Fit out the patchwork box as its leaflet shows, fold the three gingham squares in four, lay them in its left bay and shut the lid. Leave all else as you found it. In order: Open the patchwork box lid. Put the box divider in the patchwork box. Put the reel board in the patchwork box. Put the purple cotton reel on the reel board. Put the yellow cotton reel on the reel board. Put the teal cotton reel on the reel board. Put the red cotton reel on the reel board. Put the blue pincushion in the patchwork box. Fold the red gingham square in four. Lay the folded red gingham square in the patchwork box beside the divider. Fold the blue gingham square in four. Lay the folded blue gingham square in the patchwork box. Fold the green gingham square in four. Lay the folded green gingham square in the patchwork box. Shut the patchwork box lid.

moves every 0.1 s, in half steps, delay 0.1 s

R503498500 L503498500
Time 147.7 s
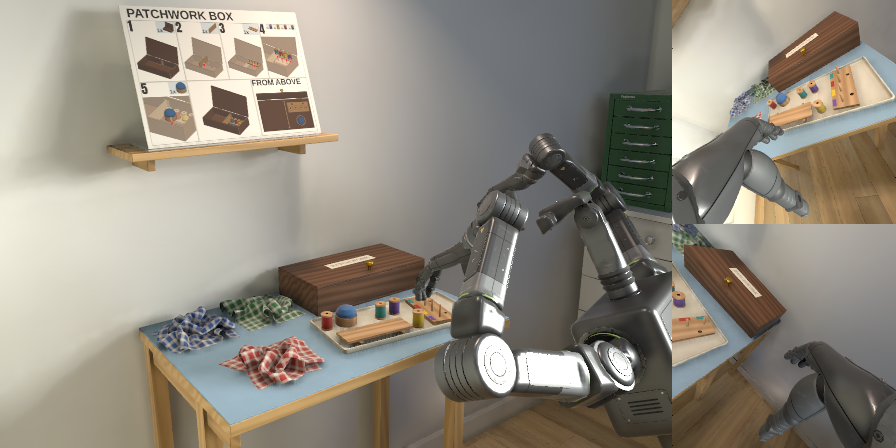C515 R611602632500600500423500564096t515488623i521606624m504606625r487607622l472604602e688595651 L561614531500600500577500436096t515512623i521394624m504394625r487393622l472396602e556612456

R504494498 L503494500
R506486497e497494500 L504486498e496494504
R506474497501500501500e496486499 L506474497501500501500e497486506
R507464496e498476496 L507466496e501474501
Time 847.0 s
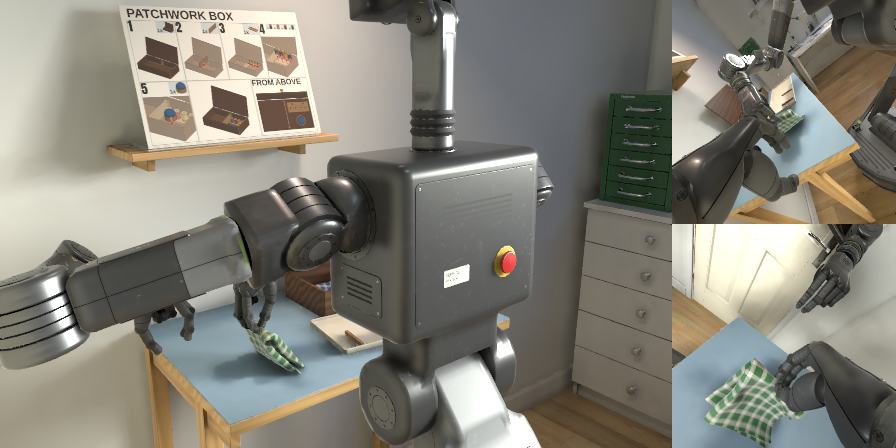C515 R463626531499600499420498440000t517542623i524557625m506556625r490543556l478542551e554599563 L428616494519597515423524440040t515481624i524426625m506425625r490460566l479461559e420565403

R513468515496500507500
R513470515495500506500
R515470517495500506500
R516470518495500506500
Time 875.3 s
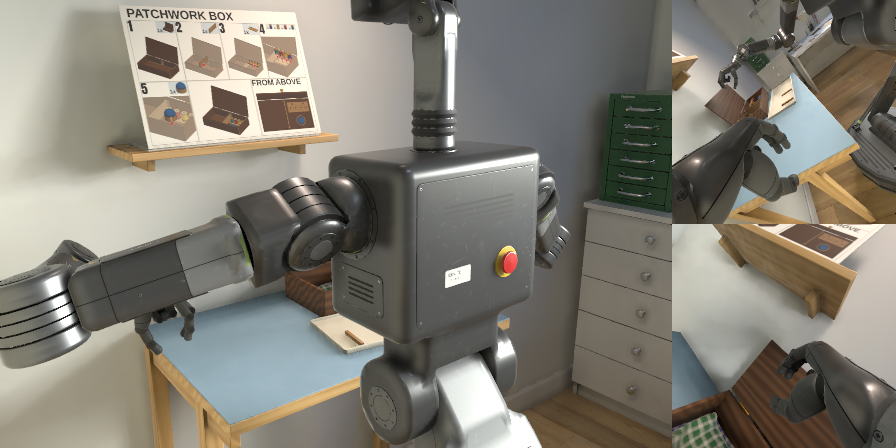C515 R507590619443577528428436528033t515523624i523571625m506571625r490540566l478539560e616595564 L428616494519597515423524440040t515481624i524426625m506425625r490460566l479461559e420565403

R494478521502526507500
R492480523502526507500
R489482523502526507500
R485484527502524507500
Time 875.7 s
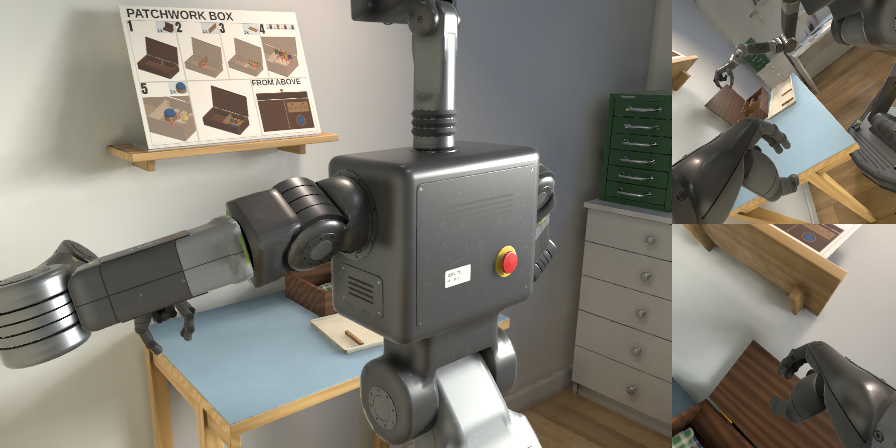C515 R505585625445573540440432542034t515522624i523571625m506571625r490540566l478539560e608602563 L428616494519597515423524440040t515481624i524426625m506425625r490460566l479461559e420565403

R481486532502522504500
R477486539503520503500
R472488545503520503500i501500500
R472490545503518503500
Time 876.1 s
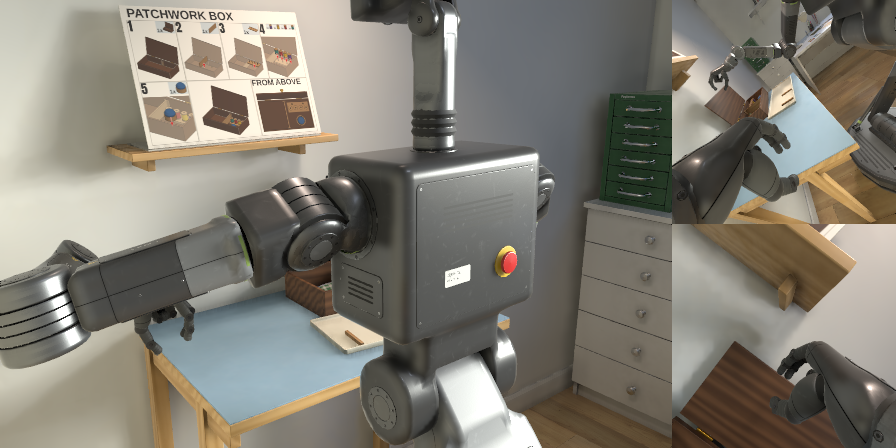C515 R502582631449571548448430549034t515522624i523571625m506571625r490540566l478539560e596607562 L428616494519597515423524440040t515481624i524426625m506425625r490460566l479461559e420565403

R472492542501516501500
R478496535501512501500
R483502527501508501500
R488510519
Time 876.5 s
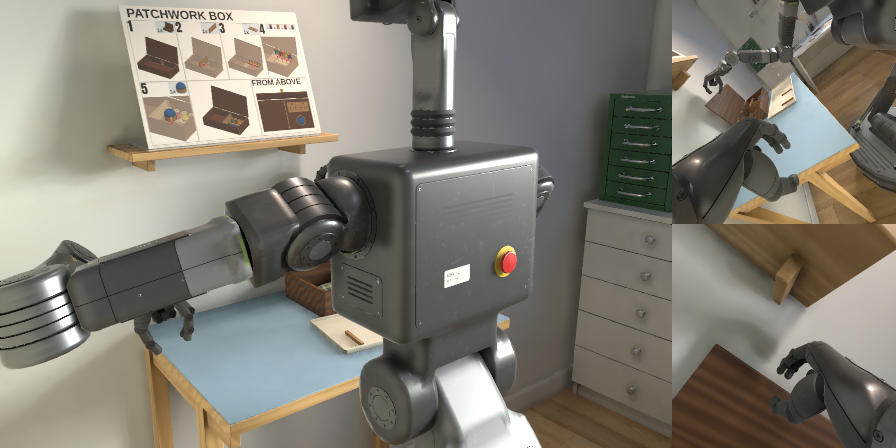C515 R495581641454570555456429554034t515522624i524571625m506571625r490540566l478539560e583607563 L428617494519597515423524440040t515481624i524426625m506425625r490460566l479461559e420565403

R492510514
R497510509
R499506504
R500506503
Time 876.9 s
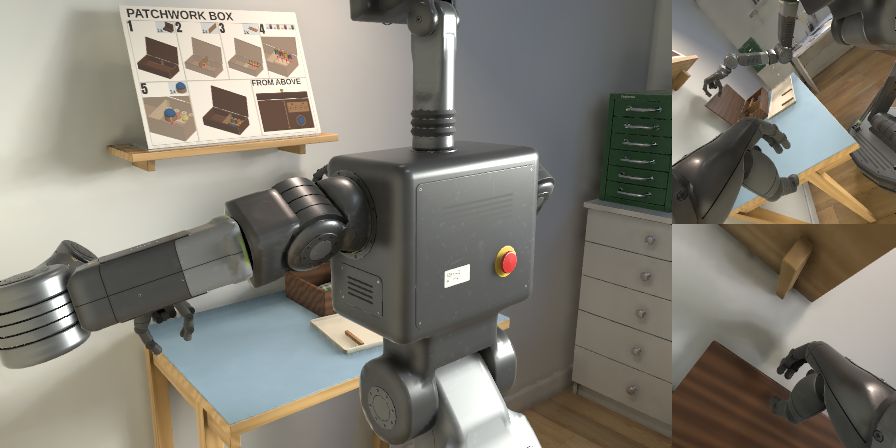C515 R493583643454570555456428554034t515522624i524571625m506571625r490540566l478539560e580607563 L428617494519597515423524440040t515481624i524426625m506425625r490460566l479461559e420565403

R501504501
R503506500
R504510498
R503512500500502500500
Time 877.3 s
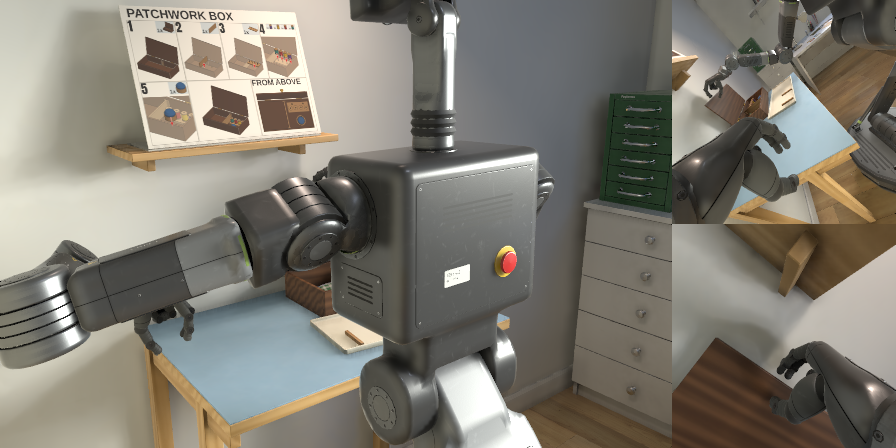C515 R493585644454570555456428554034t515522624i524571625m506571625r490540566l478539560e580607563 L428617494519597515423524440040t515481624i524426625m506425625r490460566l479461559e420565403

R503510500
R503510500
R503512500
R501510499
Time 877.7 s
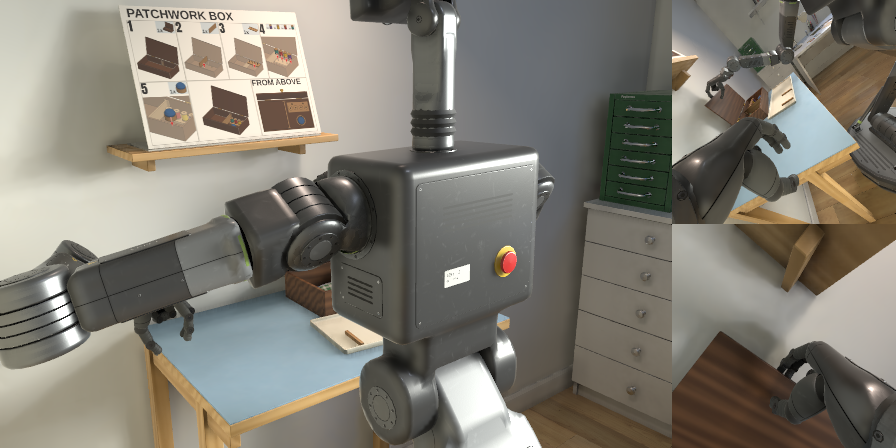C515 R493588644455570556457428554034t515522624i524571625m506571625r490540566l478539560e580609562 L428617494519597515423524440040t515481624i524426625m506425625r490460566l479461559e420565403

R501506499
R503502500
hold
hold
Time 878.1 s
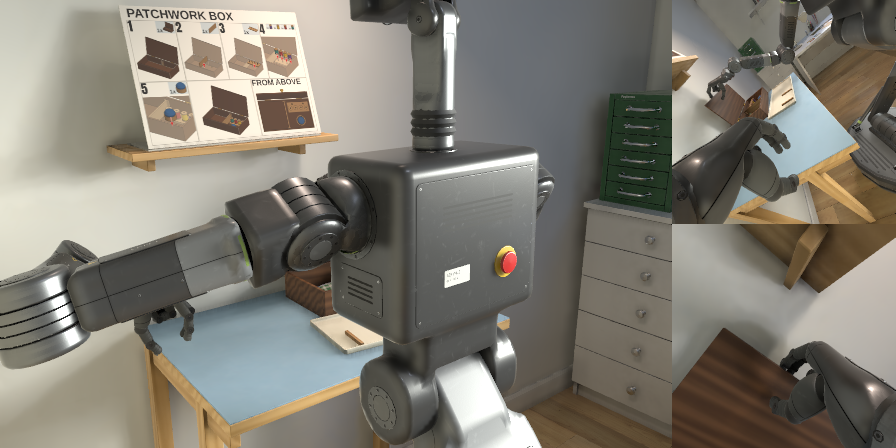C515 R493589643455570556457428554034t515522624i524571625m506571625r490540566l478539560e580609561 L428617494519597515423524440040t515481624i524426625m506425625r490460566l479461559e420565403

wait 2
R503496497
R505496494
R508498494
R508498494
R507498493
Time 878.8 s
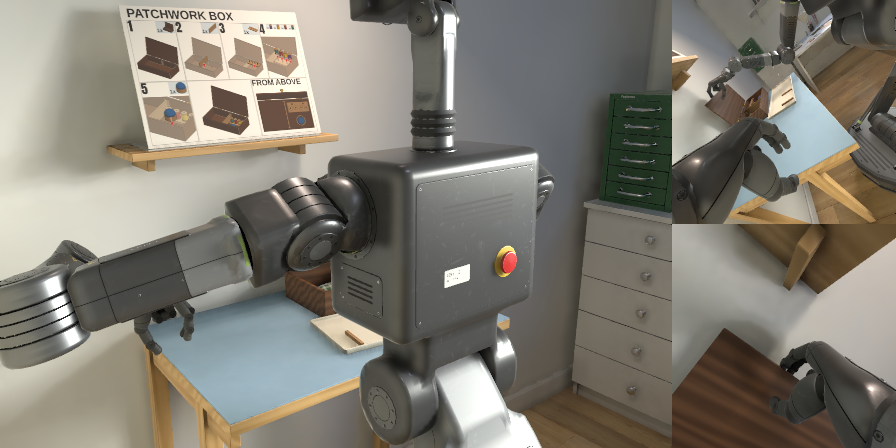C515 R494589643455570556456428554034t515522624i524571625m506571625r490540566l478539560e581610560 L428617494519597515423524440040t515481624i524426625m506425625r490460566l479461559e420565403

R505500494
R506500497
R507498496501500501500
R508498491
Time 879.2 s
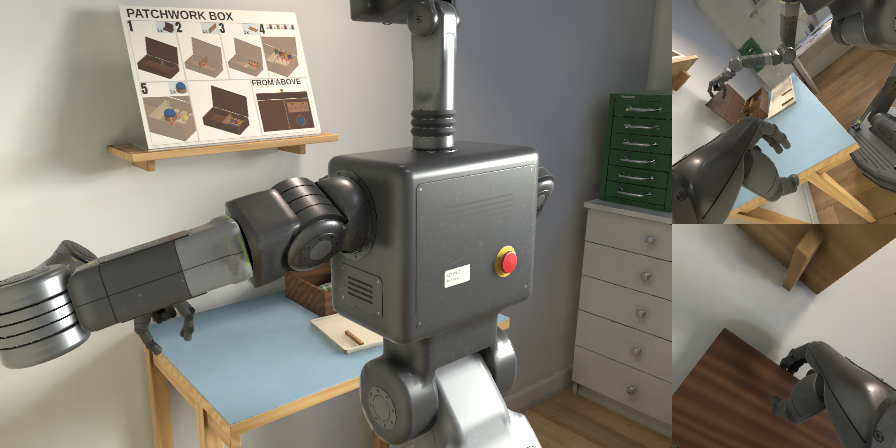C515 R494589642455570556456428554034t515522624i524571625m506571625r490540566l478539560e582610560 L428617494519597515423524440040t515481624i524426625m506425625r490460566l479461559e420565403

R511498488501500501500
R512498487501500501500
R515498484503500503500
R518500481
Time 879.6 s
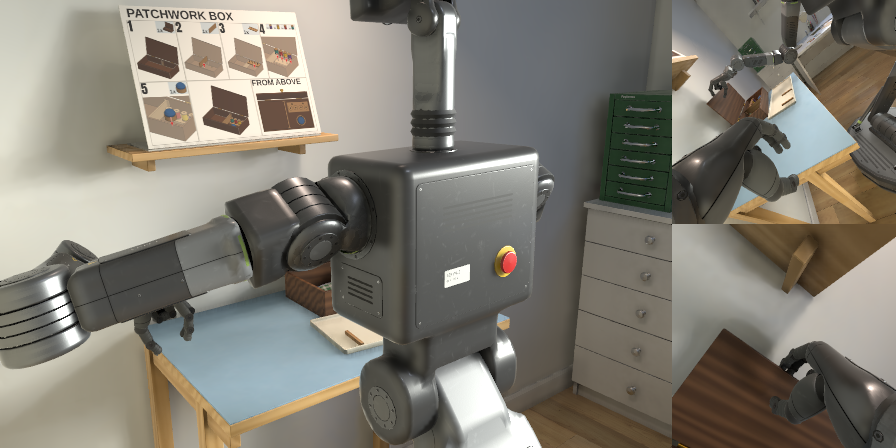C515 R496589639454569557457427554034t515522624i524571625m506571625r490540566l478539560e583612558 L428617494519597515423524440040t515481624i524426625m506425625r490460566l479461559e420565403

R518500478503500503500
R519500477
R519502477501500501500
R518504478501500501500
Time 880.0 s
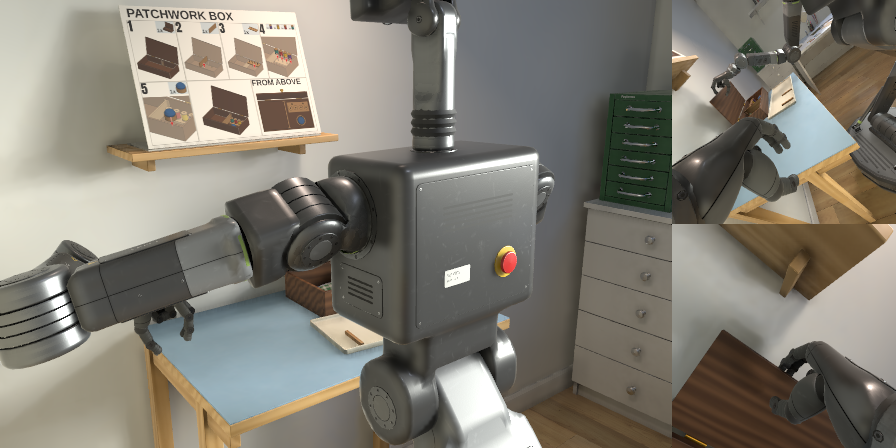C515 R499589636453567558458426552034t515522624i524571625m506571625r490540566l478539560e587614555 L428617494519597515423524440040t515481624i524426625m506425625r490460566l479461559e420565403

R518508478
R519508477501500501500
R519508477503500503500
R518510478503500503500
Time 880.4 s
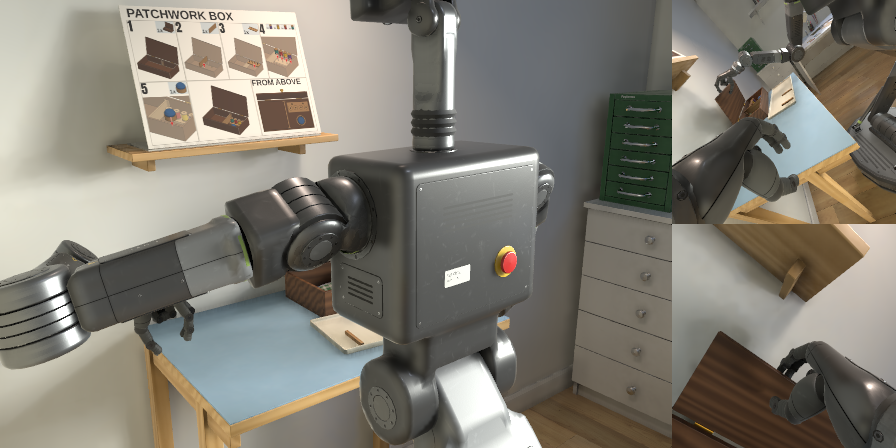C515 R503590630453566559459425551034t515522624i524571625m506571625r490540566l478539560e591617550 L428617494519597515423524440040t515481624i524426625m506425625r490460566l479461559e420565403

R516512480503500503500
R516512480503500503500
R516512480
R516516482501500501500t500501500
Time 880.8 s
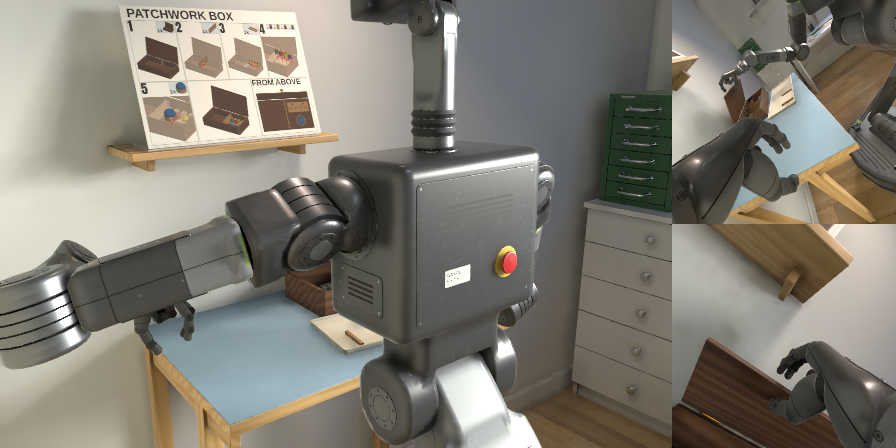C515 R506593625451563560461423550035t515522624i524571625m506571625r490540566l478539560e594620545 L428617494519597515423524440040t515481624i524426625m506425625r490460566l479461559e420565403

R515518484
R515520484501500501500
R514518483503500503500
R514520483
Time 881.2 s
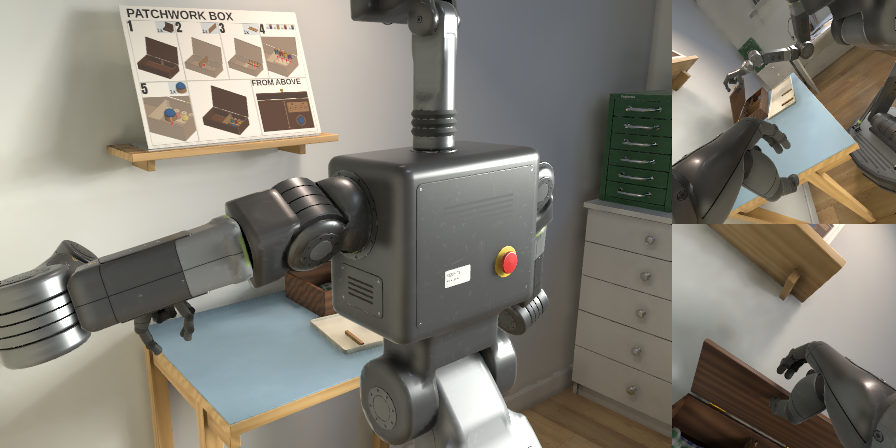C515 R509596621451562561461422549035t515522624i524571625m506571625r490540566l478539560e598622539 L428616494519597515423524440040t515481624i524426625m506425625r490460566l479461559e420565403

R514522485501500501500
R512522487503500503500t500502500
R512522487
R512524487503500503500
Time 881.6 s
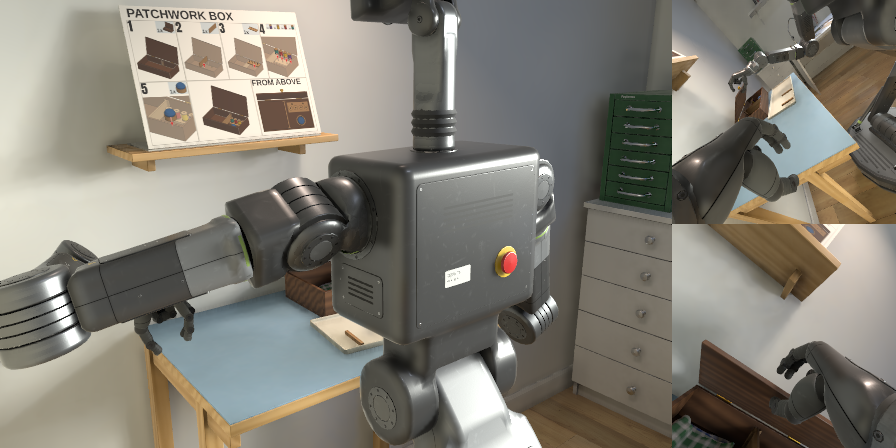C515 R512600618450561562462421548035t515522624i524571625m506571625r490540566l478539560e600624533 L428616494519597515423524440040t515481624i524426625m506425625r490460566l479461559e420565403

R512524487504500501500
R511524488503500503500
R510524490503500503500
R508526491
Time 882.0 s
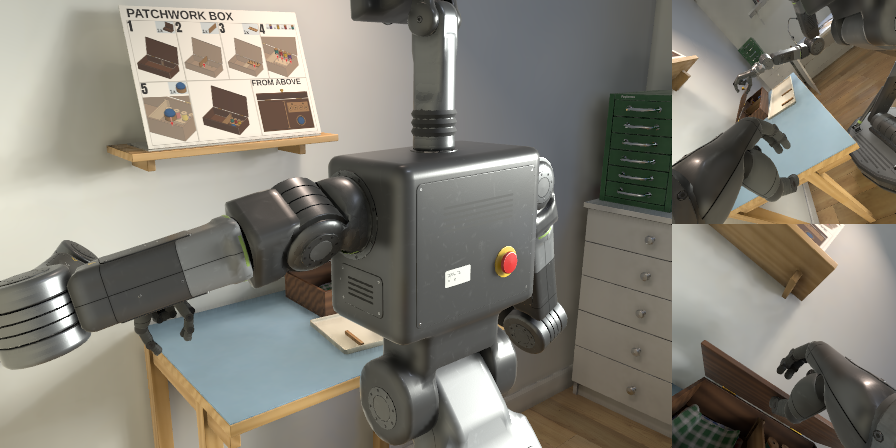C515 R514605615449558563463419545034t515522624i524571625m506571625r490540566l478539560e603626526 L428616494519597515423524440040t515481624i524426625m506425625r490460566l479461559e420565403

R508526491503500503500
R508526491503500503500
R507526493503500503500
R505522494
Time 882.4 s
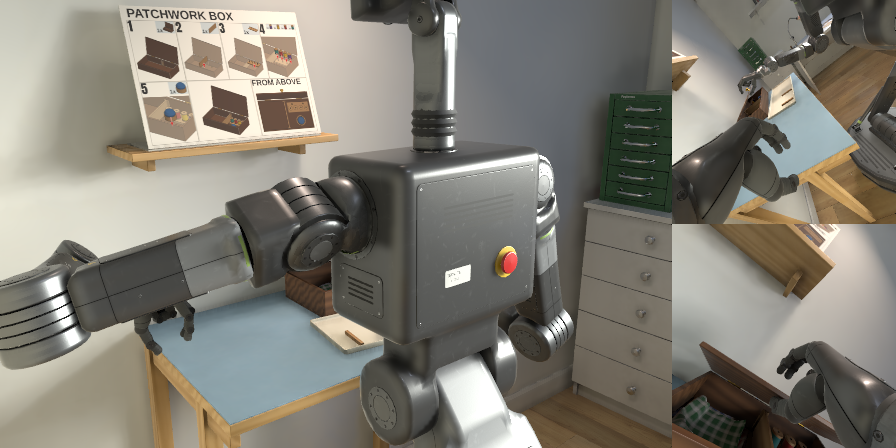C515 R516611613448556565465417543034t515522624i524571625m506571625r490540566l478539560e603627520 L428616494519597515423524440040t515481624i524426625m506425625r490460566l479461559e420565403

R504520496501500501500
R506518497501500501500
R504514498501500501500
R503510500501500501500
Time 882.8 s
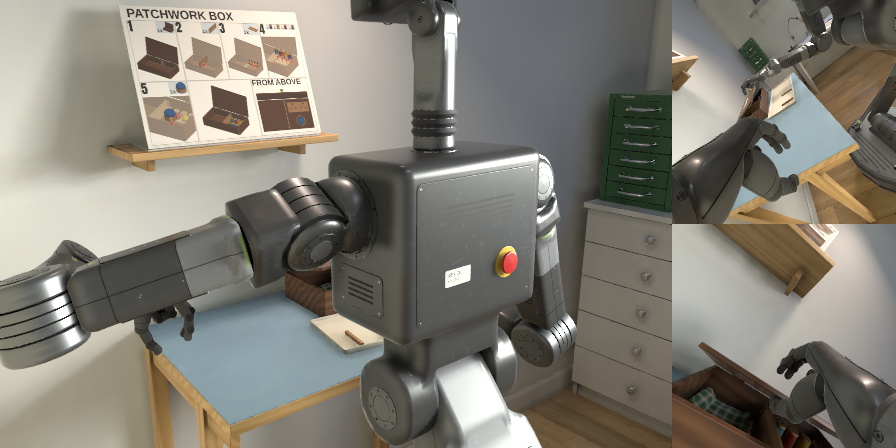C515 R517616611447554565466416542034t515522624i524571625m506571625r490540566l478539560e603628516 L428616494519597515423524440040t515481624i524426625m506425625r490460566l479461559e420565403

R503508500
hold
hold
hold
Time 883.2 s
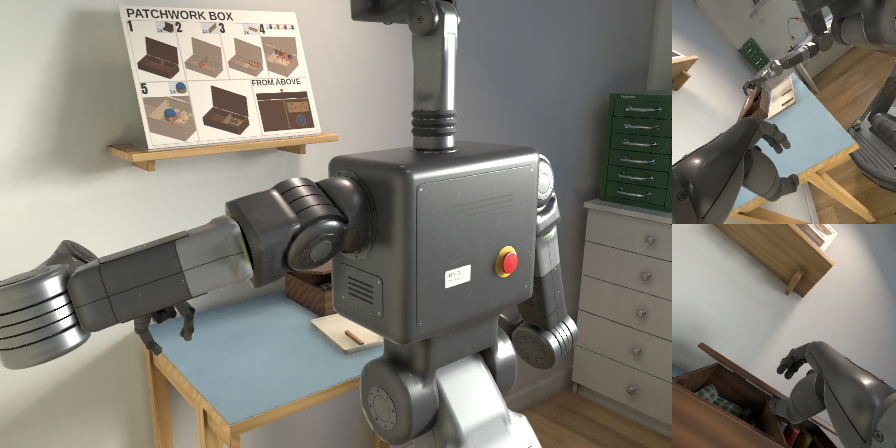C515 R517618611447553566467415541034t515522624i524571625m506571625r490540566l478539560e603628515 L428616494519597515423524440040t515481624i524426625m506425625r490460566l479461559e420565403

hold
hold
R500500503
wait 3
R501502501
R501504501
R501508499
R501508499
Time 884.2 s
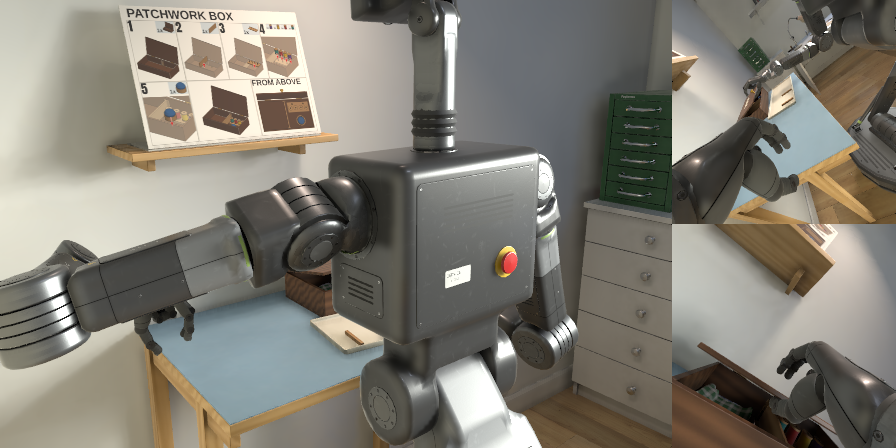C515 R517618611447553566467415542034t515522625i524571625m506571625r490540566l478539560e603628515 L428616494519597515423524440040t515481624i524426625m506425625r490460566l479461559e420565403

R503510497
R504510498
R504510498
R504510498
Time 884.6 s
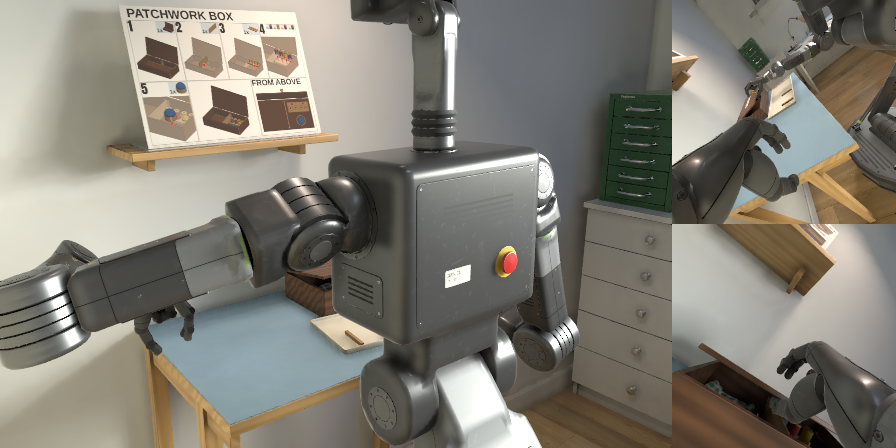C515 R517621610447553566467415541034t515522624i524571625m506571625r490540566l478539560e603628513 L428616494519597515423524440040t515481624i524426625m506425625r490460566l479461559e420565403

R504510496
R505508494
R506506497
R504504498
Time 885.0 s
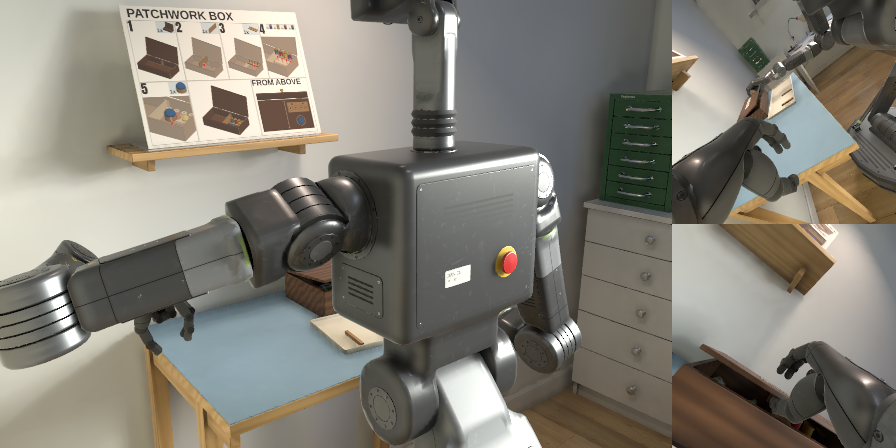C515 R518623609447553566467415541034t515522624i524571625m506571625r490540566l478539560e604628511 L428616494519597515423524440040t515481624i524426625m506425625r490460566l479461559e420565403

R504502498
R504500498
R506500497
R506500497
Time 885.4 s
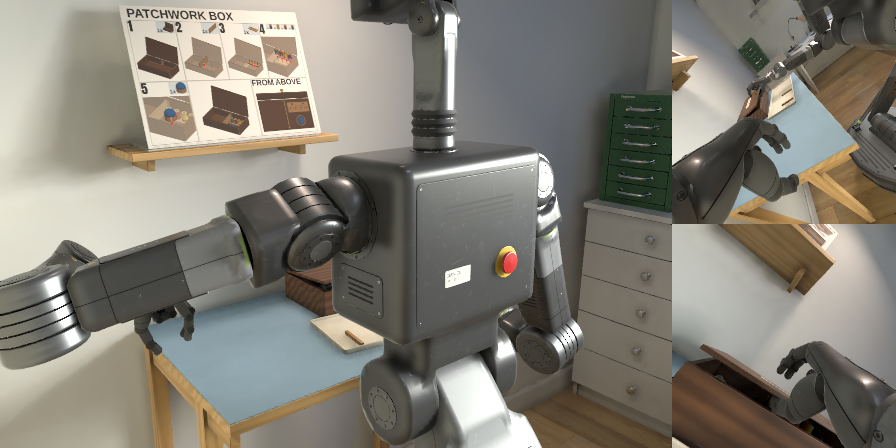C515 R519623608447553566467415542034t515522624i524571625m506571625r490540566l478539560e604628510 L428616494519597515423524440040t515481624i524426625m506425625r490460566l479461559e420565403

R504500496
R503500497t501502499
R504500498
R506500497
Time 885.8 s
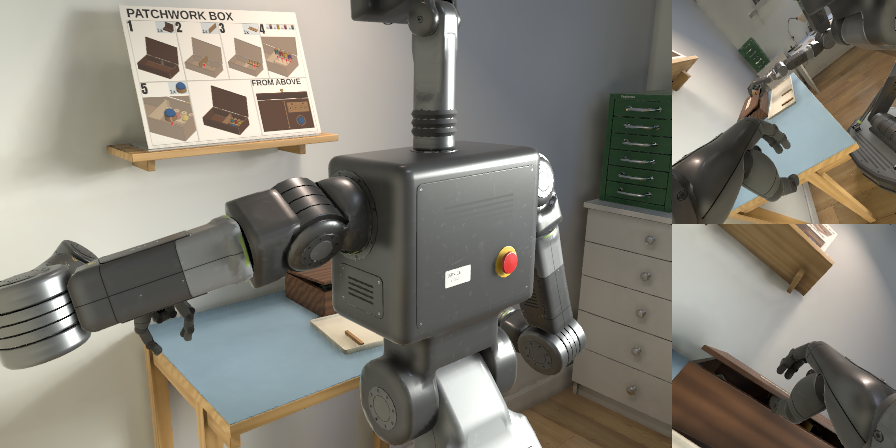C515 R519623607447553566467415542034t515523624i524571625m506571625r490540566l478539560e605628509 L428616494519597515423524440040t515481624i524426625m506425625r490460566l479461559e420565403

R506500497t500501500
R504500496
R503502497
R504504498
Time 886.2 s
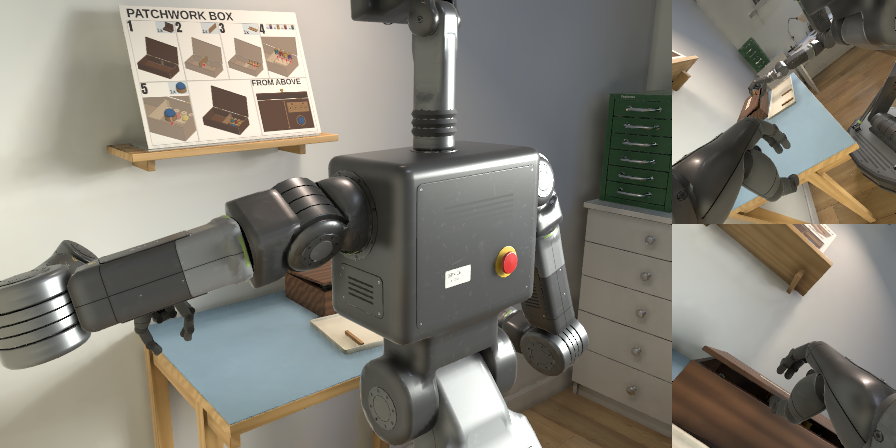C515 R520624606447553566467415542034t515522624i524571625m506571625r490540566l478539560e605628508 L428616494519597515423524440040t515481624i524426625m506425625r490460566l479461559e420565403

R504504498
R504504498
R504502498t499502500
R504504498
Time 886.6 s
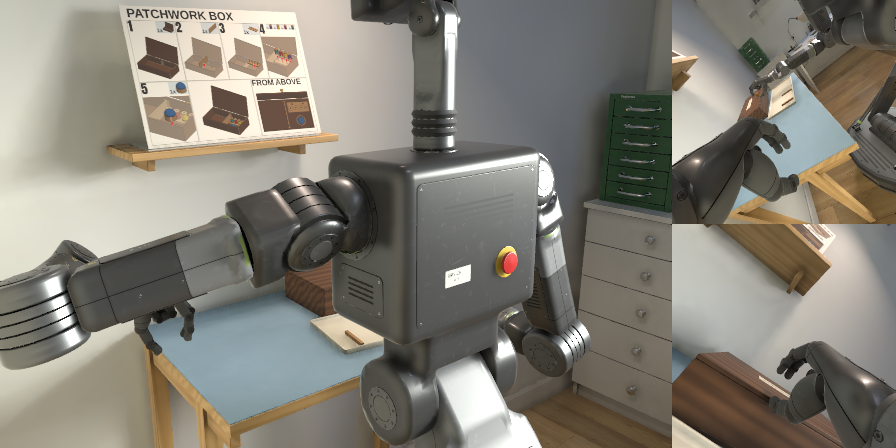C515 R521624605447553566467415541034t515523624i524571625m506571625r490540566l478539560e606628507 L428616494519597515423524440040t515481624i524426625m506425625r490460566l479461559e420565403

Rt499500500
R501504499t500499500
R503504497
hold
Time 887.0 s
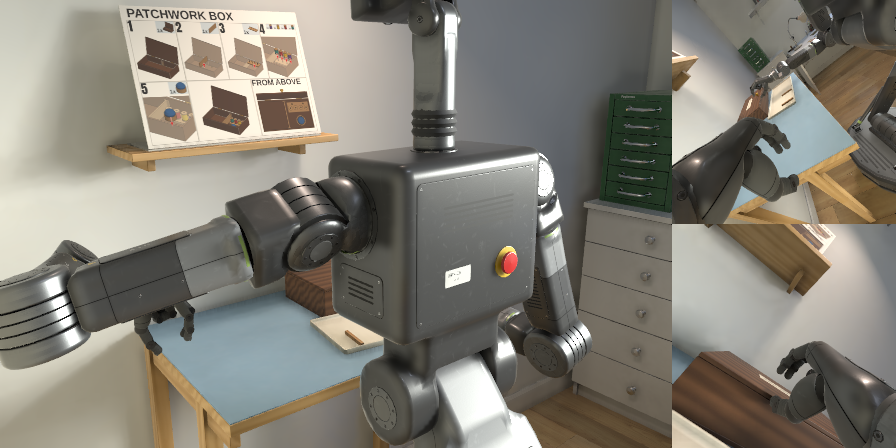C515 R521625605447553566467415542033t515523624i524571625m506571625r490540566l478539560e606628506 L428616494519597515423524440040t515481624i524426625m506425625r490460566l479461559e420565403

R503500500
hold
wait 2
R503500500t500497500i500503500m500503500
R505498494
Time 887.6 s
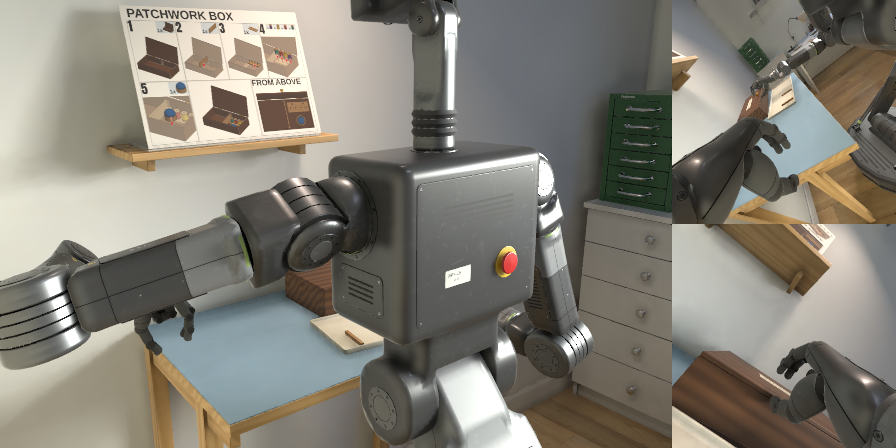C515 R521625604447553566467415542034t515523624i524571625m506571625r490540566l478539560e607628506 L428616494519597515423524440040t515481624i524426625m506425625r490460566l479461559e420565403

R511494488499500499500
R514492485497500497500t500497500i500502500m500502500
R516490482496498496500t500492500i500507500m500507500
R518488481494498497500t501487500i500513500m500512500
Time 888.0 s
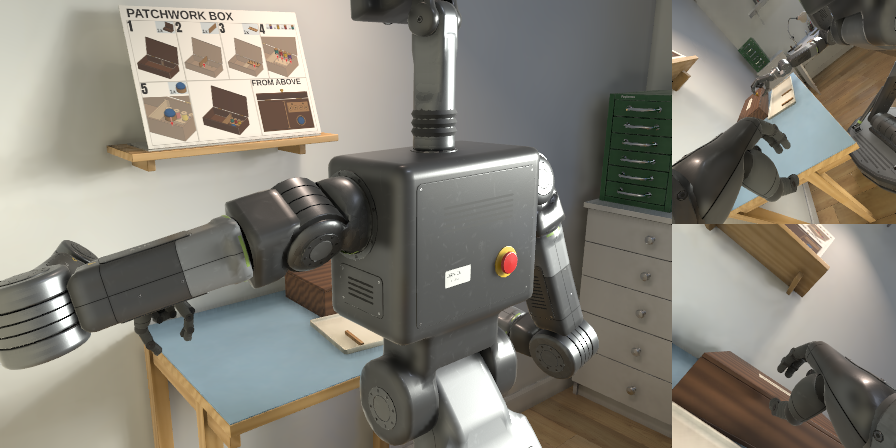C515 R523624602447554565466416542040t514520624i524574625m506575625r490540566l478539560e609627504 L428616494519597515423524440040t515481624i524426625m506425625r490460566l479461559e420565403

R518486481494496497500t501484500i500516500m500516500
R516486482494494495500t500482500i499516500m500517500
R517484485494492495500t500482499i499516500m500518500
R517484485494492495500t500485499i500514499m500515500
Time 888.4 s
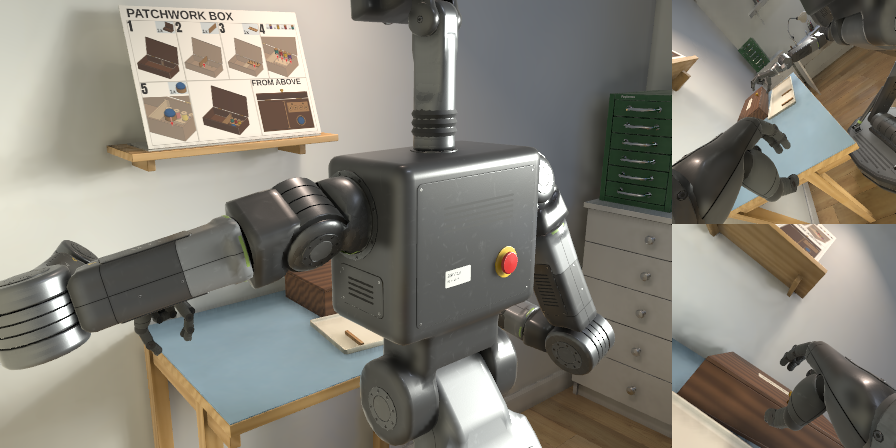C515 R526622598447558562463418544068t515505624i524589625m507589625r490540566l478539560e616624503 L428616494519597515423524440040t515481624i524426625m506425625r490460566l479461559e420565403

R517482485494492495500
R518482487493492493500
R518482490494494495500i500501500
R517484491494494495500
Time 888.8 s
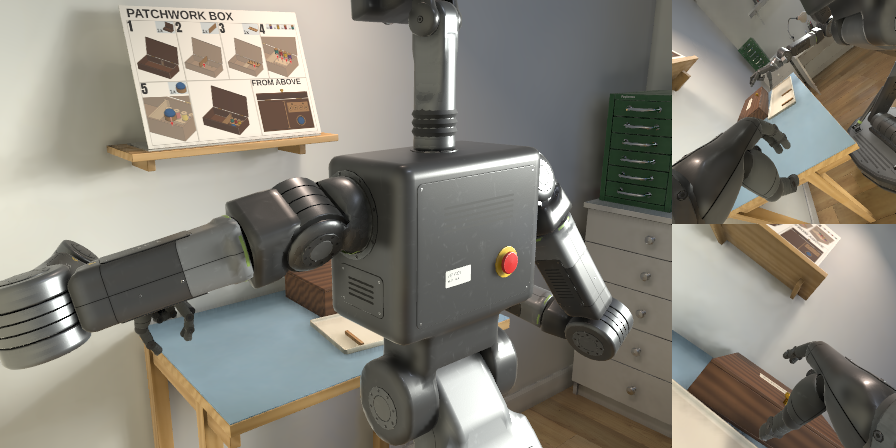C515 R530618593446563556456423545096t515488623i524605624m507606626r490540566l478539560e626619507 L428616494519597515423524440040t515481624i524426625m506425625r490460566l479461559e420565403

R512486493
R507490496497496497500
hold
hold
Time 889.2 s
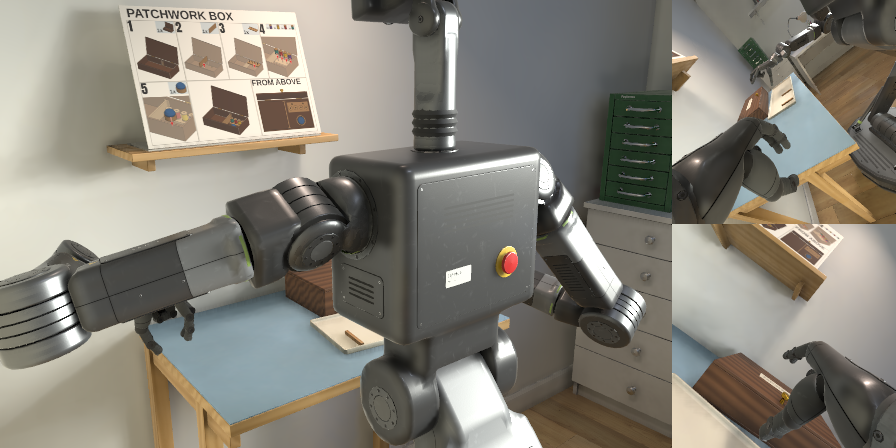C515 R533615591447566552453425546096t515488623i524604625m507606626r490540566l478539560e633614510 L428616494519597515423524440040t515481624i524426625m506425625r490460566l479461559e420565403

hold
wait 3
R500502503
hold
hold
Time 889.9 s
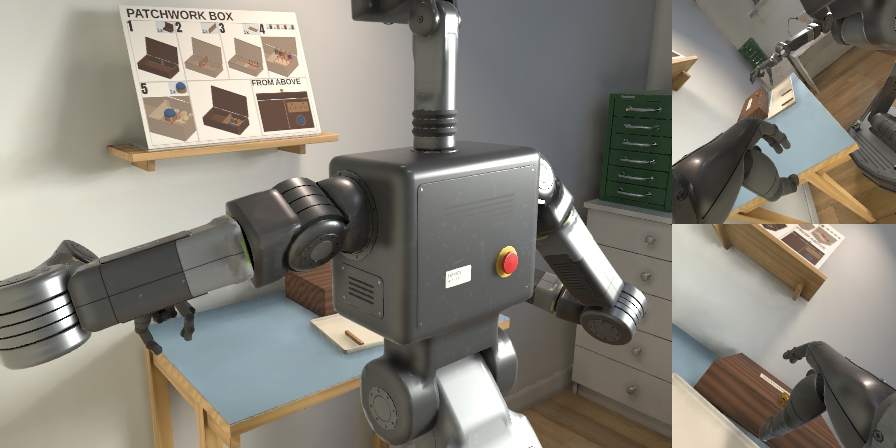C515 R533615591446567552452426546096t515488623i524604625m507606626r490540566l478539560e633614511 L428616494519597515423524440040t515481624i524426625m506425625r490460566l479461559e420565403

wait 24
Re487512488
Re474522475
Re467524471
R500498503e465522473
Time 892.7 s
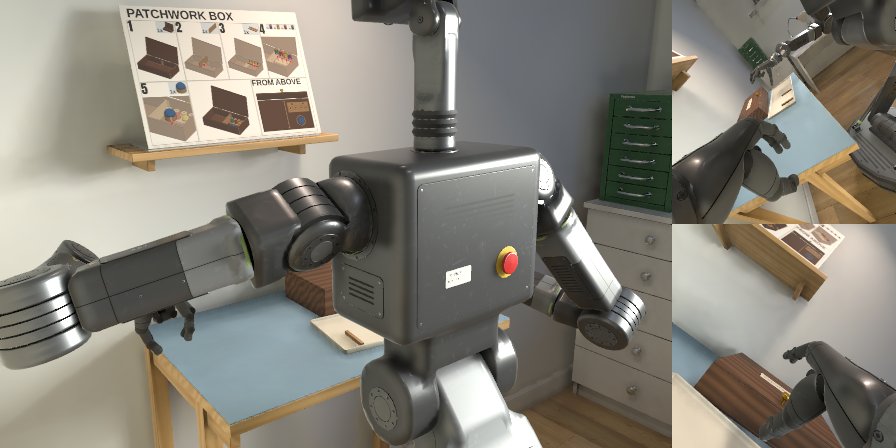C515 R533615591446567552452426546096t515488623i524604625m507606626r490540566l478539560e630616508 L428616494519597515423524440040t515481624i524426625m506425625r490460566l479461559e420565403

Re462524470
Re459524470
Re452526469
Re452522472 Lt500504500i500496500m500497500
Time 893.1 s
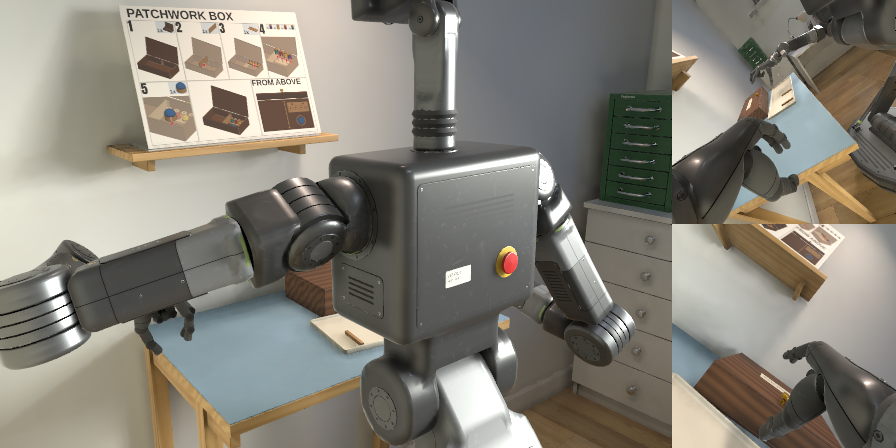C515 R533615591446567552452426546096t515488623i524604625m507606626r490540566l478539560e623621502 L428616494519597515423524440040t515481624i524426625m506425625r490460566l479461559e420565403

R504496501499498499500 Lt500509500i500490500m500491500
R510492501497494497500 Lt500514500i500485500m500486500
R521488501496490496500 Lt500517500i500483500m500483500
R531482499497486494500 Lt500518500i500483500m500483500
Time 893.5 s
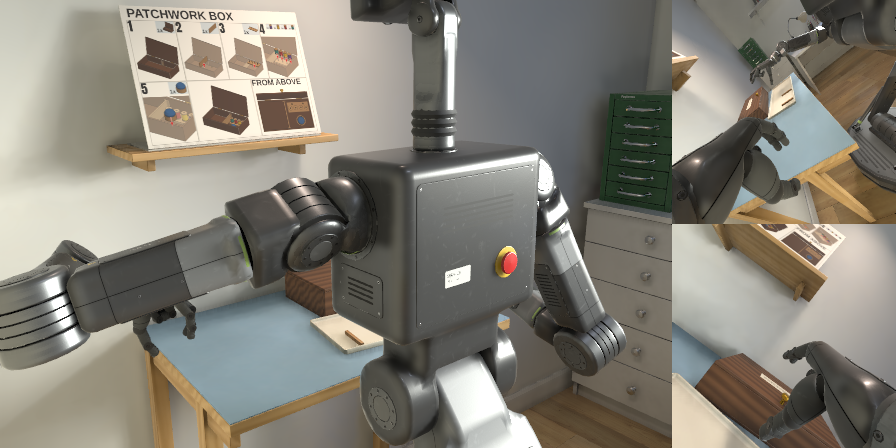C515 R534614591446568550450426546096t515488623i524604625m507606626r490540566l478539560e619623500 L428616493519597515423524440057t515488624i524417626m506417625r490460566l479461559e420565403

R535480497496482493500e581448540 Lt500517499i500487500m500483500
R535478497496482493500e582436544 Lt500512499i500492500m500488500
R534478499496482493500e582426544 Li500494499
R534478499496482493500
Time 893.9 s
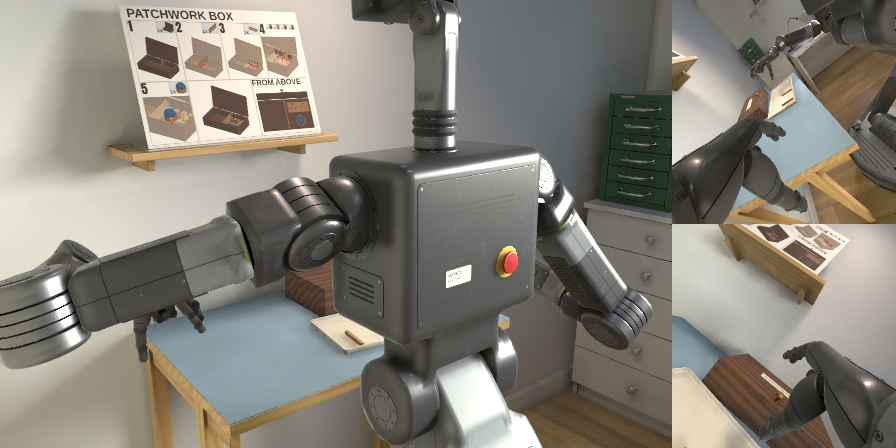C515 R541611590444572542442430542096t515488623i524604625m507606626r490540566l478539560e635612508 L428616494519597515423524440096t515510624i524398625m506396625r490460566l479461559e420565403

R535478497494482492500 Lt500501500
R532478498494482492500e546438524
R532476498494482492500e527460512
R532476498496482493500e517472508
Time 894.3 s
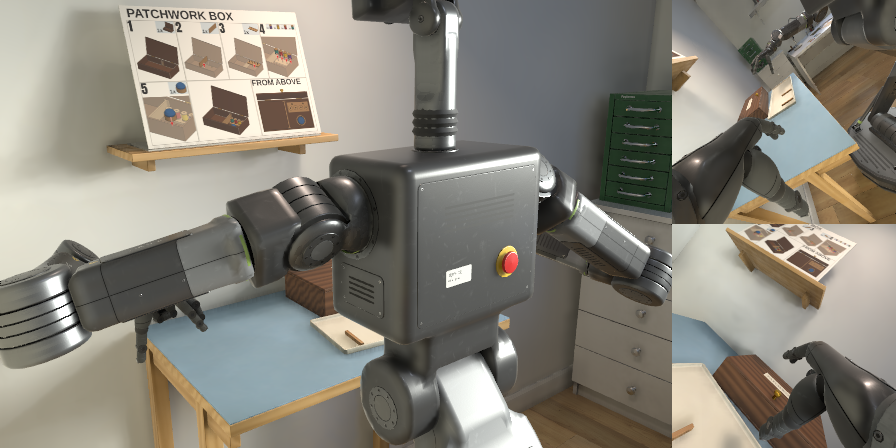C515 R547606589443576533434435536096t515488623i524604625m507606626r490540566l478539560e649596516 L428616494519597515423524440096t515512623i524394624m506394625r490460566l479461559e420565403

R530478498496482493500
R527480498496484493500
R521484498496488496500
R514492500497492497500
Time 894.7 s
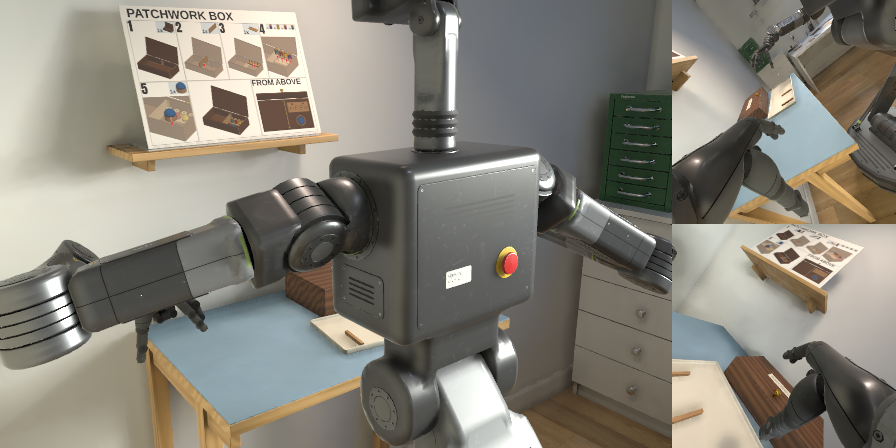C515 R554602587444580523426439529096t515488623i524604625m507606626r490540566l478539560e652591517 L428616494519597515423524440096t515512623i524394624m506394625r490460566l479461559e420565403

hold
R500498503
hold
hold
hold
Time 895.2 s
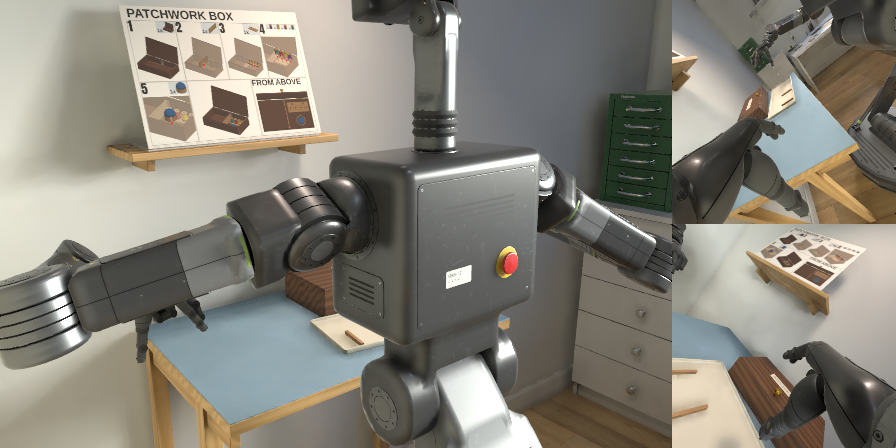C515 R557600587444581519424441526096t515488623i524604625m507606626r490540566l478539560e652591517 L428616494519597515423524440096t515512623i524394624m506394625r490460566l479461559e420565403

hold
R499500501 L497500503
hold
L497500503
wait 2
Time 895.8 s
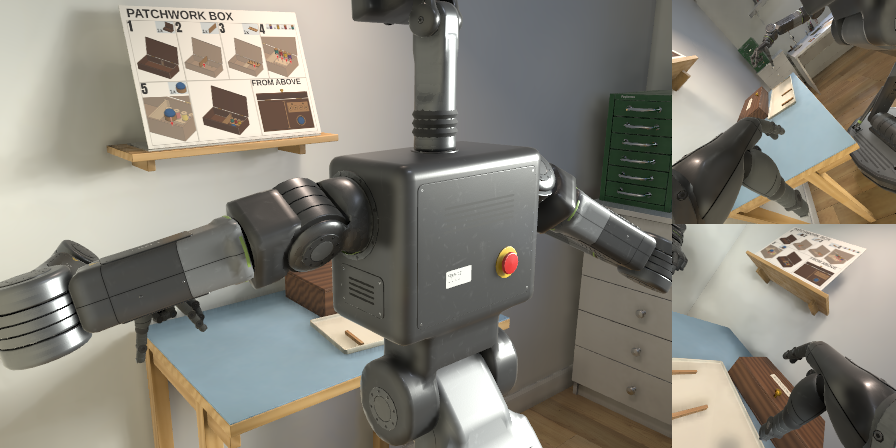C515 R556600587444581519424441526096t515488623i524604625m507606626r490540566l478539560e652591517 L428616494519597515423524440096t515512623i524394624m506394625r490460566l479461559e420565403

hold
hold
hold
hold
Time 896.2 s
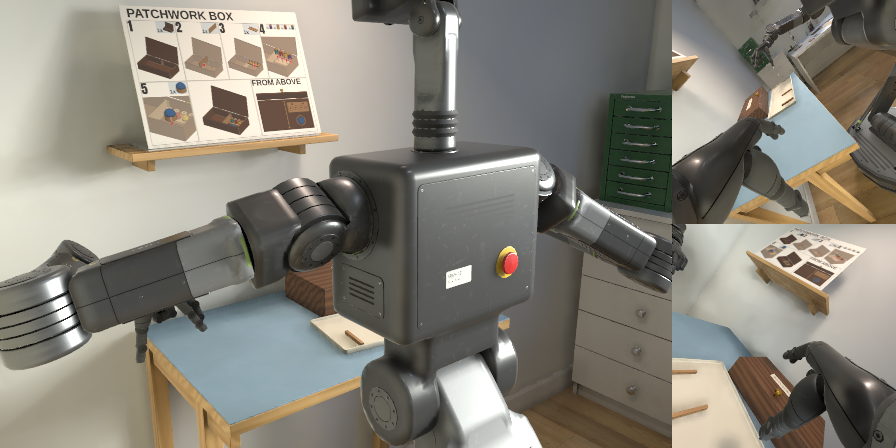C515 R556600587444581519424441526096t515488623i524604625m507606626r490540566l478539560e652591517 L428616494519597515423524440096t515512623i524394624m506394625r490460566l479461559e420565403

hold
hold
hold
hold
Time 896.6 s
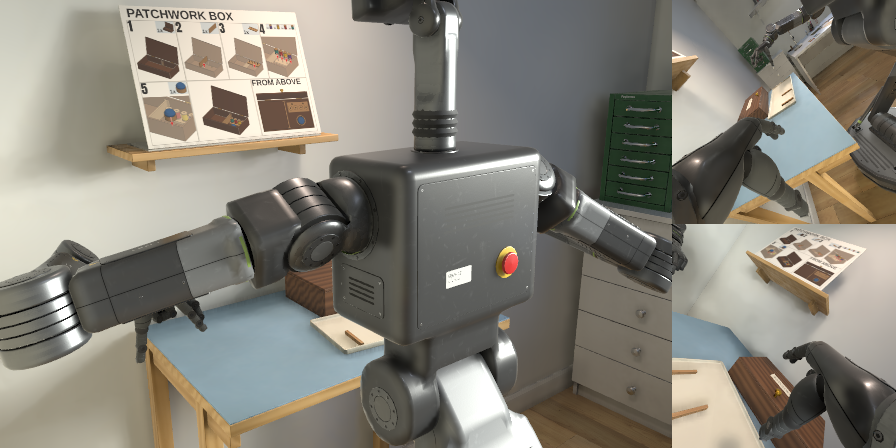C515 R556600587444581519424441526096t515488623i524604625m507606626r490540566l478539560e652591517 L428616494519597515423524440096t515512623i524394624m506394625r490460566l479461559e420565403

done
